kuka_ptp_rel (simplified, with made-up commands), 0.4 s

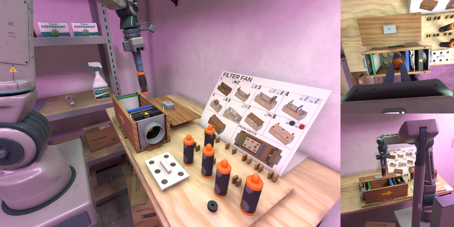R joints 11 10 46 99 -12 70 40, 463 210 308, 10 -1 -99, -4 -100 1, 15. Torso joints 591. Base. Camera 210 -458 416, 46 78 -42, 85 -53 -4

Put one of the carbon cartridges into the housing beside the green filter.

PTP_REL {A1 -11.48, A2 5.24, A3 0.75, A4 -3.62, A5 -6.42, A6 -0.27, A7 13.64}
GRIP(0.3)
